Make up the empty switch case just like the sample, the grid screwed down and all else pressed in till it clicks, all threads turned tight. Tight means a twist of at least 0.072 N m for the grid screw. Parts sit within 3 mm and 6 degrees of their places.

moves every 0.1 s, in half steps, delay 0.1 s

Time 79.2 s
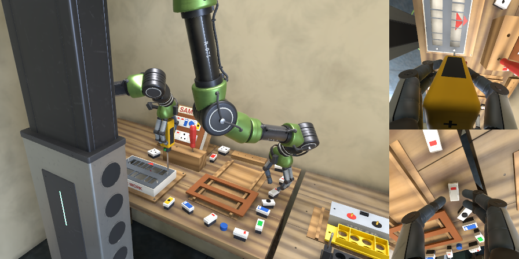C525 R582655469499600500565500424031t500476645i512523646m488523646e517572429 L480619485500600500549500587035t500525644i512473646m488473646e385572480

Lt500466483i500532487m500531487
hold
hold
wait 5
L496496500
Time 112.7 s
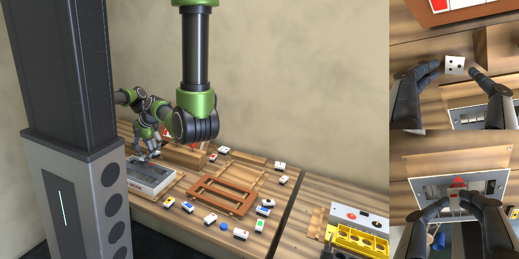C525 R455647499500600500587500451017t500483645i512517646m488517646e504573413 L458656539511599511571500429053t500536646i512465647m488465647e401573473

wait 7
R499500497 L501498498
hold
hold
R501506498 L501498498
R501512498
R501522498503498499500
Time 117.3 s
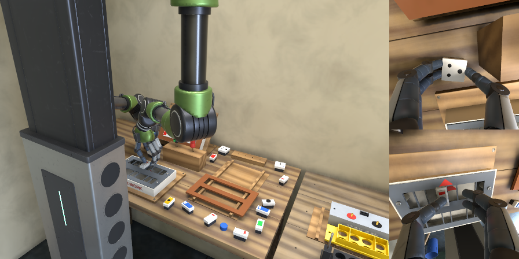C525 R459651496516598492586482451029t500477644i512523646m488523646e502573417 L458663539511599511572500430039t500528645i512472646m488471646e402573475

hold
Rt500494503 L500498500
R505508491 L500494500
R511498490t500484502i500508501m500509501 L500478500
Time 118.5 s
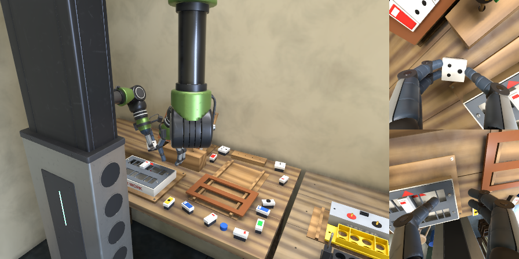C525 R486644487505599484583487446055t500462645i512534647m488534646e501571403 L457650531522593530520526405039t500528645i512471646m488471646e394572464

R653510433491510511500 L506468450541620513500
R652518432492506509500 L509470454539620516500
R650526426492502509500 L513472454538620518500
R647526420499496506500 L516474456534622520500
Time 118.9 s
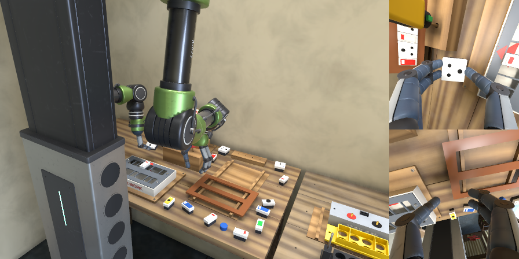C525 R510646476497598480581491442053t500464646i512534647m488534646e490570401 L458645524537587531459546421039t500528645i512471646m488471646e386570460

R643526410504490505500 L517476455532622524500
R636524399514484499500 L516478454529622526500
R629520391526478492500 L513480450527622530500
R617516381535472484500 L506484446524622530500
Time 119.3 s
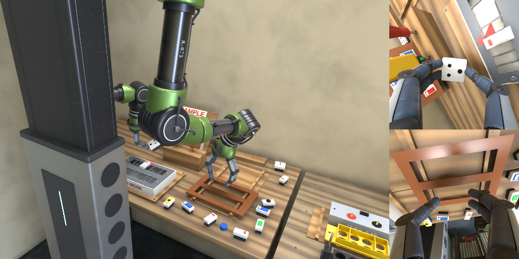C525 R532650463495599484584496445053t500464646i512534647m488534646e484571411 L461641516543588519416547473039t500528645i512471646m488471646e381569462

R599510375542468476500 L498486441520622533500
R575506368541466471500 L492490435515622534500
R551504363538466467500 L485494431512622535500
R522502360535468465500 L483498427509622536500
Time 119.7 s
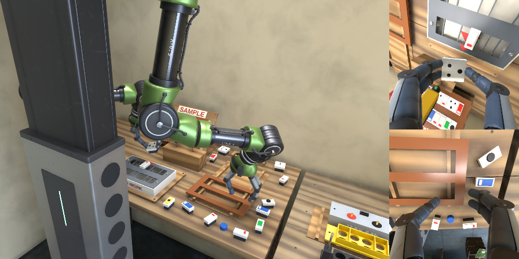C525 R548652444507600507591497459053t500464646i512534647m488534646e479571419 L460639507534594502413531537039t500528645i512471646m488471646e378569467

R495502362532470465500 L481502426509622536500
R470506373528472468500 L484506425510622534500
R452514393522474474500 L484508425510624531500
R451520422517480480500 L485512426511624529500
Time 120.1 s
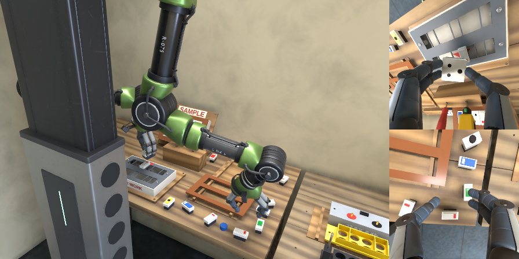C525 R548652424522594528595486472053t500464646i512534647m488534646e476570431 L457639495513599491451514586039t500528645i512471646m488471646e375569473

R463522453 L486514429512624528500
R476518477 L489520436514620527500
L491528441515616525500
R496506495498498499500 L492532454514594520500
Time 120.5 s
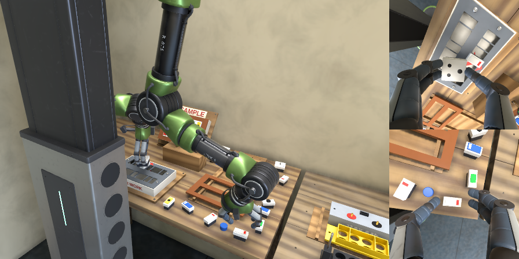C525 R543655416526590535596481478053t500464646i512534647m488534646e478570438 L455642484492600497514504599039t500528645i512471646m488471646e373569482

L495530469509564512500
L496522484504534505500t500488497i500512497m500512497
R500500500 L498514492
hold
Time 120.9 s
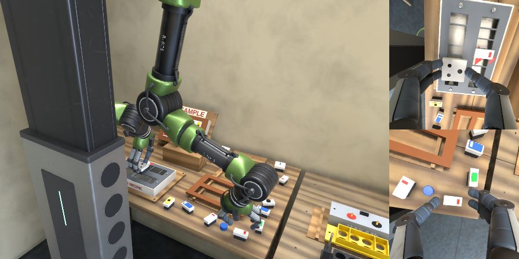C525 R542655416526590535596481478053t500464646i512534647m488534646e478570438 L454646480485599506547501588039t500528645i512472646m488471646e375569487

hold
L500500500
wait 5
L500504500
L500512500
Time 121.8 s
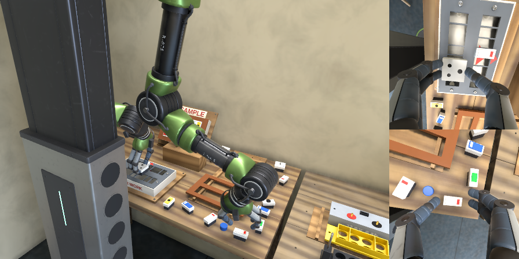C525 R542655416526590535596481478053t500464646i512534647m488534646e478570438 L454647479486599506548502588039t500528645i512472646m488472646e375569487

L500522500501500503500
L500526500
L500528500
L498524499
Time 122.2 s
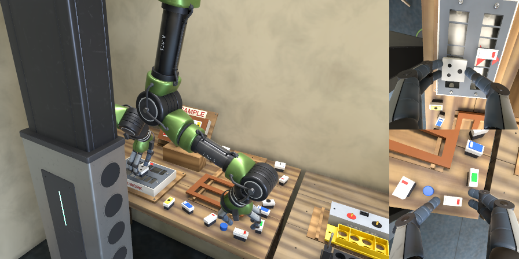C525 R542655416526590535596481478053t500464646i512534647m488534646e478570438 L454650480485599506548502588039t500528645i512472646m488472646e376569487

L498520499
L498514499
hold
hold
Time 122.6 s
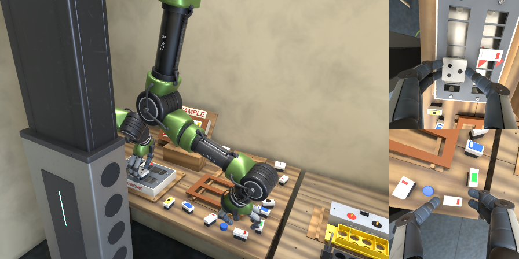C525 R542655416526590535596481478053t500464646i512534647m488534646e478570438 L454653480484599506548502588039t500528645i512472646m488472646e377569486

hold
hold
R498510499500502500500 L500498500t500494499i500506499m500506499
R500520500 L500496500t500499500i500501500m500501500
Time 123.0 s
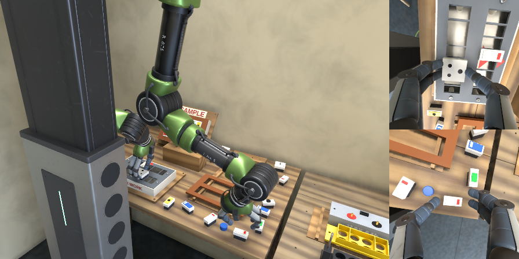C525 R542656416526590535596481478053t500464646i512534647m488534646e478570438 L454654480485599506548502588039t500528645i512472646m488472646e377569486

R500534500500504500500 L500494500t500501500i500498500m500498500
R500540500t500504500i500496500m500496500 L500490500t500502500i500497500m500497500
R500538500t500511500i500489500m500489500 L500474500t500503500i500496500m500496500
R500528500t500504499i500497500m500497500 L498458499t500504500
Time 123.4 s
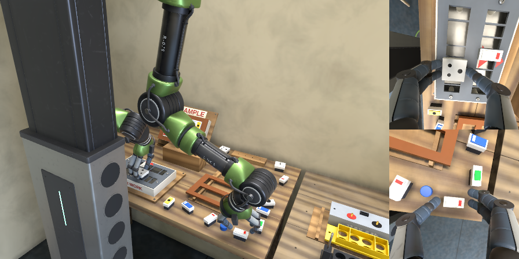C525 R542661416527590534595481477049t500467646i512532647m488533647e480570437 L454653480485599506548502588044t500531645i512469646m488469646e377569486

Rt500503500i500498500m500498500 L496454495492500498500i500497500
Rt500502500i500499500m500498500 L491462488486498496500t500503500m500498500
Rt500508498i500494499m500493499 L484476476476498493500
Rt500513497i500490498m500489498 L478490466472498493500
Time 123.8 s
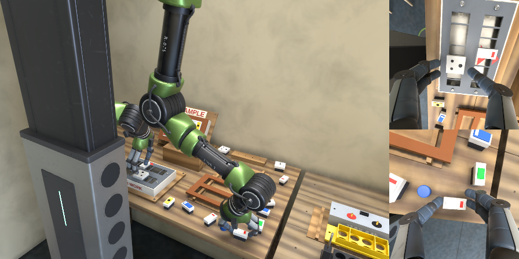C525 R543663416527590534595481477040t500471646i512528647m488529647e481571436 L454646479486599502548505588051t500535645i512466646m488467646e374568487

Rt500515495i500490497m500487497 L476500465470498492500
R498500499t500513496i500493498 L483508469472498493500
Ri500495499m500484496 L489516480480498495500
Rm500482496 L493522489
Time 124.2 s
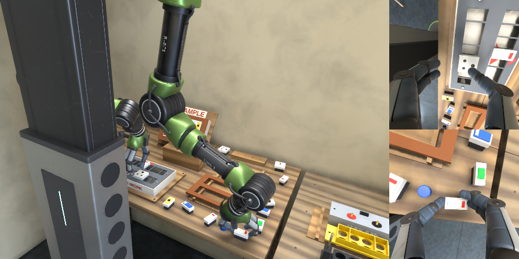C525 R542663416527590534595480477031t500476644i512517644m488531647e481571436 L450646473490599487547516587052t500535645i512466646m488466646e368566487

L493526496
R500500500 L494526499498500499500
L496526500
L496524500
